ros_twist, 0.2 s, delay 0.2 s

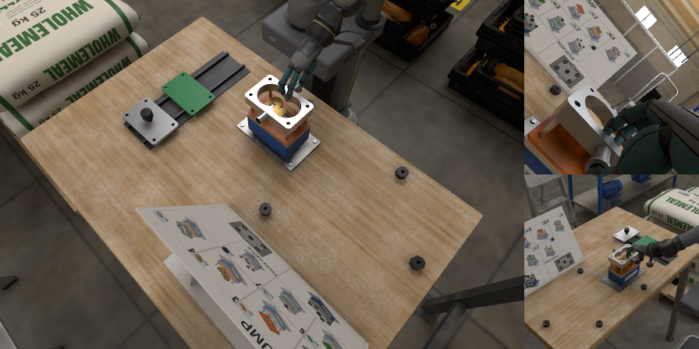R 409 242 989, 33 -2 -94, 94 -1 33, 34, tips 13 17 104, 22 63 105, 4 63 106. Base. Camera 825 564 1603, -30 -32 -90, -70 72 -2

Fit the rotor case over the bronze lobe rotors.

twist: {linear: {x: -0.002, y: -0.003, z: -0.027}, angular: {x: 0.00, y: 0.00, z: 0.00}}
gripper: {position: 0.019}
thumb: {thumb_x: 0.000, thumb_y: 0.000, thumb_z: 0.000}
index: {index_x: 0.000, index_y: 0.000, index_z: 0.000}
middle: {middle_x: 0.000, middle_y: 0.000, middle_z: 0.000}
cmd_vel: {linear: {x: 0.000, y: 0.000}, angular: {z: 0.00}}
